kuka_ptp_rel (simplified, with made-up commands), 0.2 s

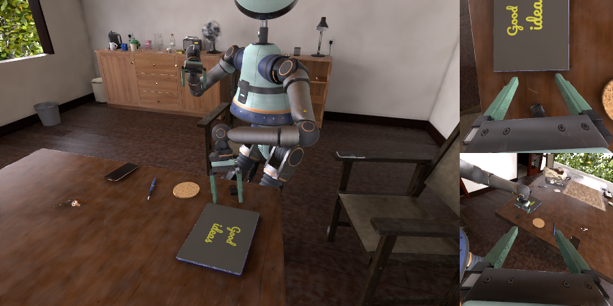R joints 37 33 -18 139 -103 79 -5, 365 -39 313, 33 83 -45, 94 -32 11, 80. L joints 34 54 -45 101 -146 99 80, 439 416 24, 13 45 -88, 75 -63 -21, 80. Torso joints 341. Camera 789 1082 608, -42 -78 -47, -88 47 0

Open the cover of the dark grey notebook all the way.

R: PTP_REL {A1 -0.02, A2 0.03, A3 0.06, A4 0.08, A5 0.03, A6 0.00, A7 0.03}
L: PTP_REL {A1 -0.04, A2 0.03, A3 0.05, A4 0.11, A5 -0.01, A6 0.05, A7 0.03}
